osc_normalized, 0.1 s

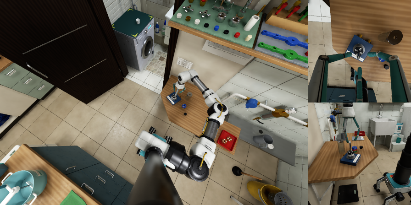R 585 59 959, 1 0 -100, -45 -90 -1, 59, tips 0 -36 200, 31 18 199, -31 18 200. Base. Camera 29 24 1976, 31 18 -93, 48 -88 0

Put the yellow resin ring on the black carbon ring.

[-0.027, -0.132, 0.038, 0.000, 0.000, 0.000, 0.33, 0.000, 0.000, 0.000, 0.000, 0.000, 0.000, 0.000, 0.000, 0.000, 0.000, 0.000, 0.000]
